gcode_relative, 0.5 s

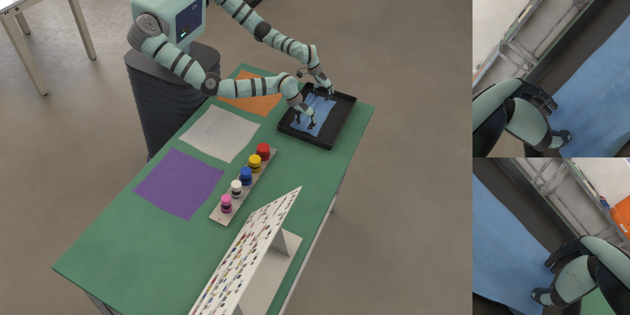R 670 -38 30, 0 0 -100, 100 2 0, 34, tips 13 16 104, 18 63 105, 4 63 106. L 667 160 30, 0 0 -100, -100 -2 0, 34, tips 13 -16 104, 18 -62 105, 3 -63 105. Base. Camera 982 -1134 1103, -33 56 -76, 87 50 0

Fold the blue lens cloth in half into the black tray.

T1 G91 G1 X0.3 Y-1.0 Z-12.8 A0.0 B0.0 C0.0 S33.8
T2 G91 G1 X-0.1 Y0.1 Z-12.4 A0.0 B0.0 C0.0 S34.1
